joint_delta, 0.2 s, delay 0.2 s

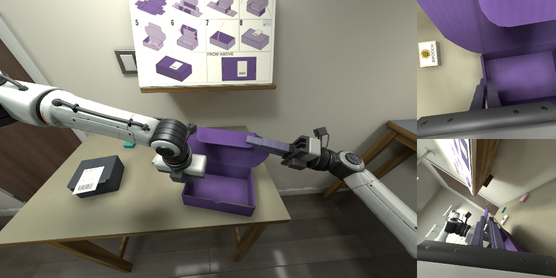R joints 31 42 -32 96 137 -53 -13, 498 -65 170, 16 99 6, 41 -2 -91, 12. L joints 106 35 -112 123 80 -71 87, 415 119 30, 24 -1 -97, -3 -100 0, 6. Torso joints 340. Base. Camera 154 13 459, 75 12 -65, 15 -99 0

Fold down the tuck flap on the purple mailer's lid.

R542620451542581516818523 L499499498501497501501494 T501 B500500500
